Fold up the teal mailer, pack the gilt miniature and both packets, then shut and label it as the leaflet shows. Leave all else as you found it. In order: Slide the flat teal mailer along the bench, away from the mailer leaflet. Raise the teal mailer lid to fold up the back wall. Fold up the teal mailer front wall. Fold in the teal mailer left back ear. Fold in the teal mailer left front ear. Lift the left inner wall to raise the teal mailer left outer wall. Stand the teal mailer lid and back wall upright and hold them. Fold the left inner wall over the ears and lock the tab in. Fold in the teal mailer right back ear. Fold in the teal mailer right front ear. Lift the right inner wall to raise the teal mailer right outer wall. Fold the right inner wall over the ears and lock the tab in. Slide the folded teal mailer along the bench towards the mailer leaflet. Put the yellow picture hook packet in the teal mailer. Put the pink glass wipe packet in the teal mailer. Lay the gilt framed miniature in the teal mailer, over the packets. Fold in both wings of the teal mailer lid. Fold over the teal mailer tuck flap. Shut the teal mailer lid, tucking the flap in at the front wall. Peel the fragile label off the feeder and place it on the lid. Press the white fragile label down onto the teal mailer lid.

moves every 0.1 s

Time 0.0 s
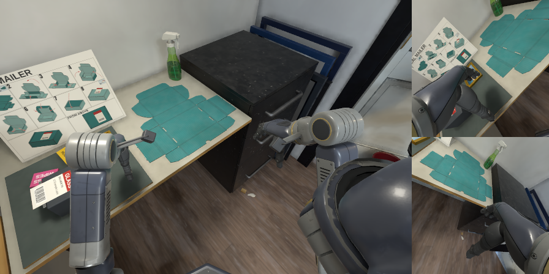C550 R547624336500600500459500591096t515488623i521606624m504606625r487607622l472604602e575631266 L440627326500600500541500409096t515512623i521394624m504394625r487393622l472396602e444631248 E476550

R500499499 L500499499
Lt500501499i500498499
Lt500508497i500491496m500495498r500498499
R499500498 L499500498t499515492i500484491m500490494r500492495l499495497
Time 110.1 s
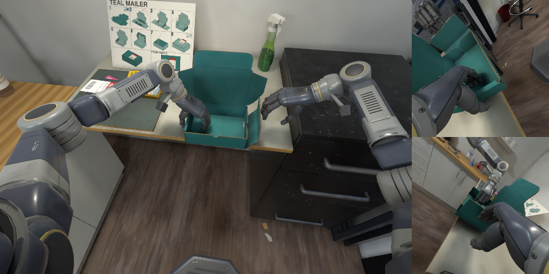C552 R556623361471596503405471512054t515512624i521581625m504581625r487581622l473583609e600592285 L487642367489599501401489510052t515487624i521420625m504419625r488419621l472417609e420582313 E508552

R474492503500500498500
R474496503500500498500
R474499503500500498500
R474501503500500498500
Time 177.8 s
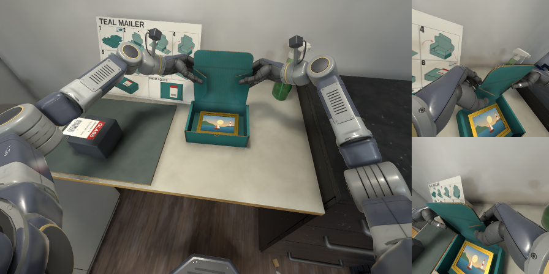C552 R529603387415552496497503600003t515535624i520553625m503552625r487552620l473550609e588599289 L495603390582552477475496403027t515477625i521435625m504435625r488435622l473432609e410579307 E508552

R500500499499500500500t501519493i500490496 L495499499499500501500t502507499i500490500m500490500r500490500l500490500
R500501501497500501500t501522491i500488495m502490495 L484499498496499501500t501512499i500488500m500488500l500488500
R500502502496500501500t500518493i500491496m502492495 L476499500496499501500t501510499i500491500m500491500r500491500l500491500e494494497
R500502502496500500500t500519493i499491496 L474500502t500510500i500491500m500491500r500491500l500492500
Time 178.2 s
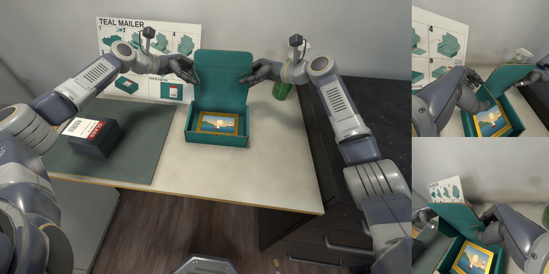C552 R530603388414551494497507600002t515535624i521552625m504552625r487552620l473550609e587598290 L489603391582552476476492403047t516486624i521425625m504424625r488425622l473422609e407578306 E508552

R500503503496500500500t501522491i499489495m500491495 L475500504t499503501
R500504503496500500500t501525489i499488495m500490495r501499500 L475500505t499500501m500496500
R500504502t501527488i499487494 L482500504
L492500501e506511501
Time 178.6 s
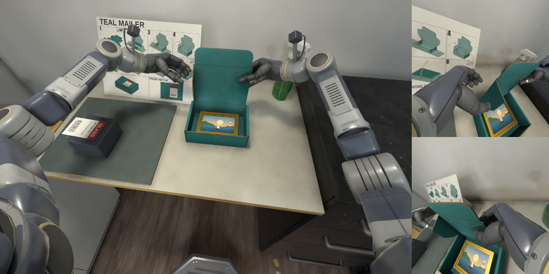C552 R530603389414551492497511599002t516535624i522552625m503552625r488552620l473550609e586596292 L480603393582552476476492403055t515489624i521419625m504419625r488419622l473417610e406578305 E508552

Le510520501
Le511520501
L501500499e512518502
R499503498 Le514517502
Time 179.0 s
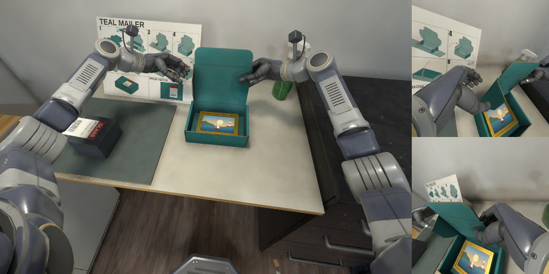C552 R530603389414551492497512599002t516535624i523552625m503552625r488552620l473550609e586595292 L479603393582552475476492403054t515488624i521419625m504419625r488418622l473416610e410587305 E508552

Le515517502
Le516516502
R499503498499499500500 Le517515502
Rt500526488m502489494 Le518513503
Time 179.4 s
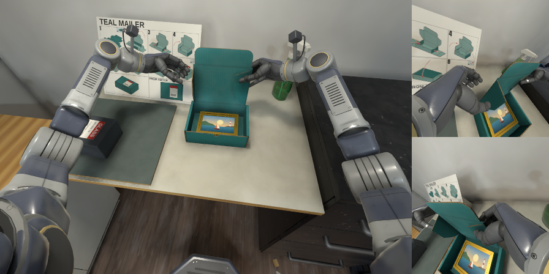C552 R530604389414550491497512599002t516535624i523552625m503552625r488552620l473550609e586595292 L479603393582552476476492403054t515488624i521419625m504419625r488418622l473416610e416594305 E508552

R499503499 Le519512503
Le519511503
Le520509504
Le521508504
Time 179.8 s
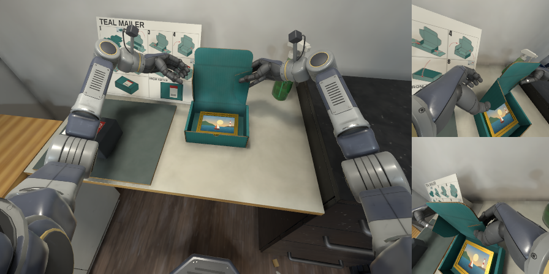C552 R530604389414550491496512599002t517535623i523552625m506552625r488552620l473550609e586595292 L479603393582552476476492403054t515488624i521419625m504419625r488418622l473416610e424600306 E508552

Le521506504
L500497498502500504500t500505500i500495500m500494500r500494500l500494500e517504504
L501489497506498515500t500511500i500489500m500489500r500489500l500489498
L502481497511497524500
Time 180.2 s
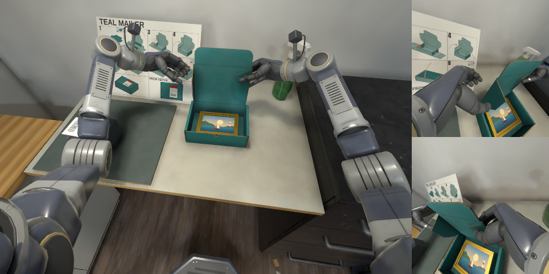C552 R530604389414550491496512599002t517535623i523552625m506551625r488552620l473550609e586595292 L479602392576561479478493403064t515492625i521414625m504413625r488413622l473410609e430602307 E508552

L503478496514496528500l500496499
L503479496514496529500l500499500
L504479496513497528500
L507479496513497528500
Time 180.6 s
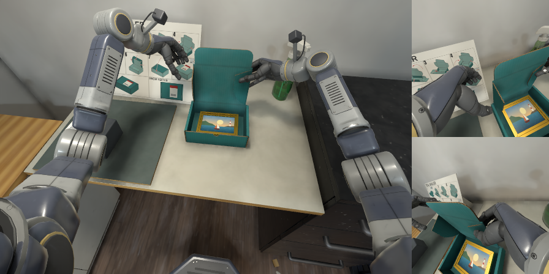C552 R530604389414550491496512599002t517535623i523552625m506551625r488552620l473550609e586595292 L479594392544590498484505401076t515499624i521408625m504408625r488408622l473406608e428597309 E508552

L511480495513496528500
L519480494512496526500
Rr500498499 L532482493509498520500
L545485493506499513500e527477515
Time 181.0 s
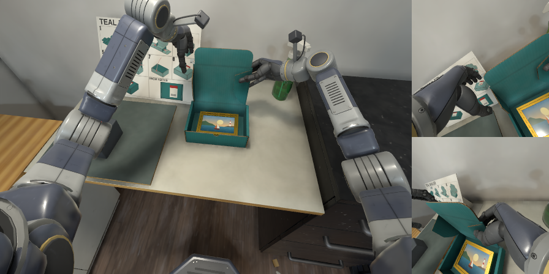C552 R530604389414550491496512599002t517535623i523552625m506551625r488552620l473550609e586595292 L486586391508599515485516402076t515499624i521408625m504408625r488408622l473406607e433588315 E508552

L552490492e532481512
L554495492e536485509
L554499492500500500500
L554500491
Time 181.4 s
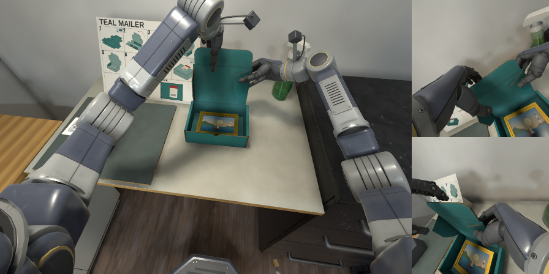C552 R530604389414550491496512599002t517535623i523552625m506551625r488551620l473550609e586595292 L509583388502598517485518403076t515499624i521408625m504408625r488408622l473406607e447581319 E508552

L555500491
L548500492
L526500495
L506499498
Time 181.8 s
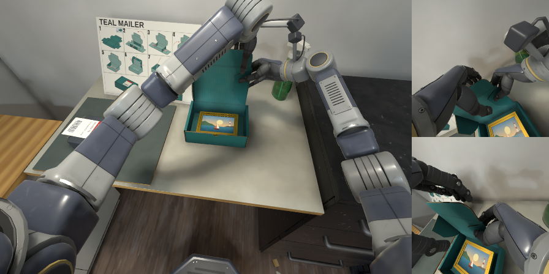C552 R529604389414550491496512599002t517535623i523552625m506551625r488551620l473550609e585595292 L528584385502598517485518403076t515499624i521408625m504408625r488408622l473406607e461577319 E508552

hold
hold
hold
hold
L498500499
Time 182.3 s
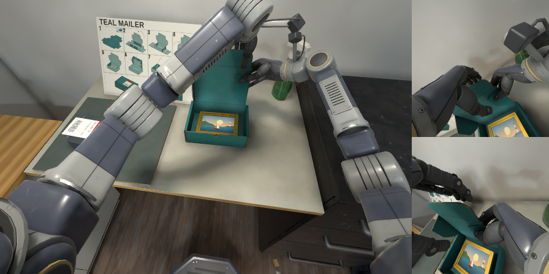C552 R530604389414550491496512599002t517535623i523552625m506551625r488551620l473550609e586595292 L528583385503598518485518403076t515499624i521408625m504408625r488408622l473406607e462577319 E508552

hold
L498500500
Rt498526489
hold
hold
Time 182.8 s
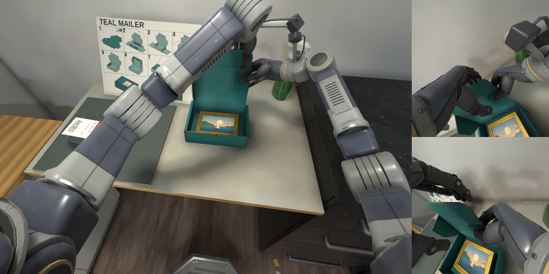C552 R530604389414550491496512599002t517535623i523552625m506551625r488551620l473550609e586595292 L528584386503598518485518403076t515499624i521408625m504408625r488408622l473406607e462577319 E508552

L498498493
L497495485500501499500e494501501
L497495480502501499500
L496498478505500499500
